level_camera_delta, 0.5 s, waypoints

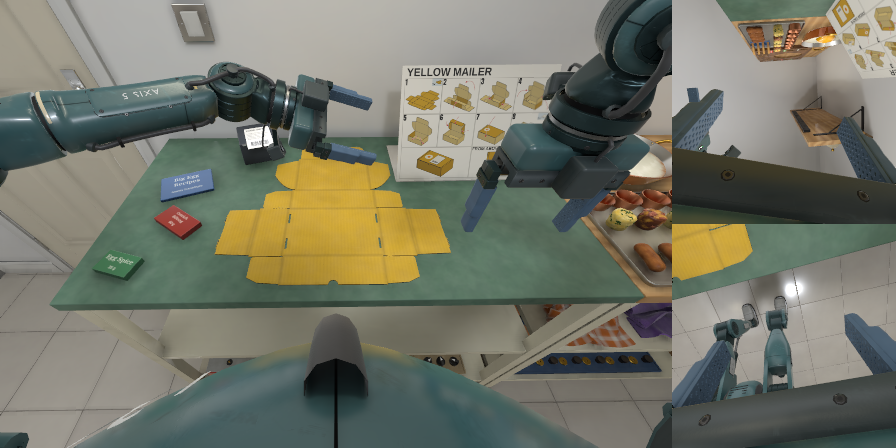R 230 258 239, 0 100 0, 100 0 0, 110. L 49 235 423, 94 32 9, 0 -29 96, 110. Base. Head 0 48. Camera 524, 0 74 67, 100 0 0

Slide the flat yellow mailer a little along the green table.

R500500500 L446596481559563560500 B500500500 E500499
